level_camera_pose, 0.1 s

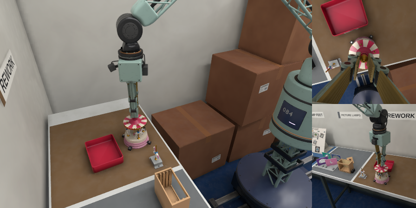R -91 500 726, 0 100 0, -1 0 100, 21. Camera 668, 0 54 84, 100 0 0
R477625431500600500499500600021

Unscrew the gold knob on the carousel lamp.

R477625431500600500498500600032
